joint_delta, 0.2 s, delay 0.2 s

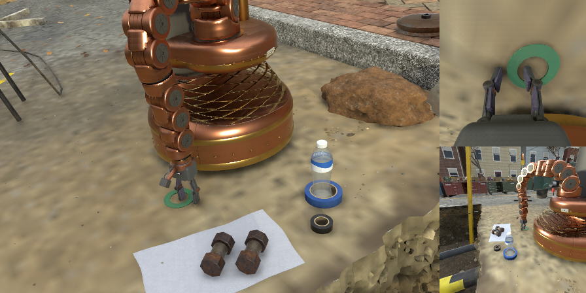R joints 50 27 7 27 11 -4 -13, 270 -319 16, 0 0 -100, -88 -48 0, 42. Torso joints 95. Camera 1242 -739 802, -75 43 -51, 55 82 -12

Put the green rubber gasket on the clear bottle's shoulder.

R496502504500495498500490
